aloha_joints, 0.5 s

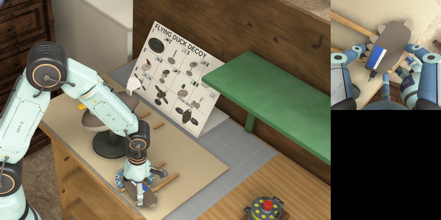R joints 34 11 123 10 37 141, 303 -214 29, 0 0 -100, -100 4 0, 97, tips 0 -57 147, 48 28 147, -49 28 147. Torso joints 151. Base. Camera -365 -949 1268, 54 52 -66, 72 -69 6
[0.591, 0.186, 2.150, 0.178, 0.646, 2.460, 0.69, 0.000, -0.057, 0.147, 0.048, 0.028, 0.147, -0.049, 0.028, 0.147, 0.151, 0.000, 0.000, 0.000]

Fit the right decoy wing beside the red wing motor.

[0.591, 0.185, 2.150, 0.178, 0.646, 2.460, 0.55, 0.000, -0.052, 0.147, 0.039, 0.023, 0.147, -0.041, 0.024, 0.147, 0.151, 0.000, 0.000, 0.000]
